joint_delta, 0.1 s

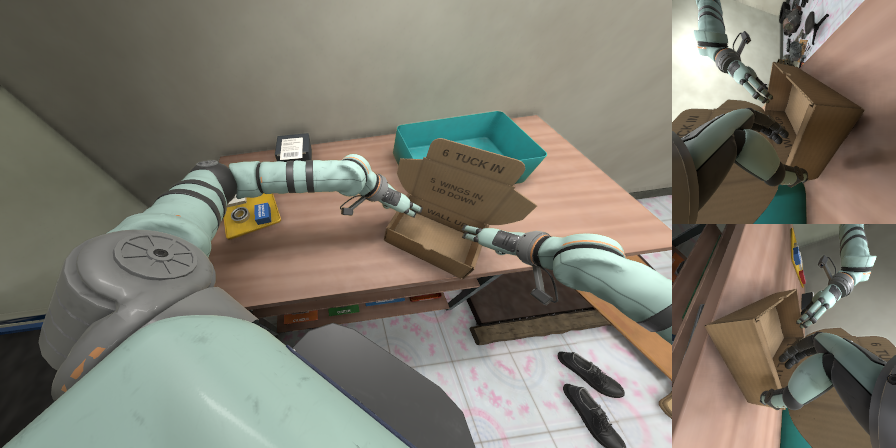R joints 62 54 -70 103 73 -32 -27, 523 -76 870, 53 9 -84, -3 100 9, 46, tips 13 10 105, 18 70 106, 4 69 106. L joints 47 56 -53 106 77 -40 -34, 518 126 871, 53 -6 -84, -3 100 -9, 49, tips 12 -9 105, 17 -71 106, 3 -71 106. Torso joints 251. Base. Head 33 50. Camera 118 42 1365, 45 35 -82, 54 -84 -7

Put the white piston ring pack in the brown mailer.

R537539504494722496351514t500492500i500507500m500507500 L513517516532482468594531t500519499i500486500m500483500 T501 B500500500 E500500
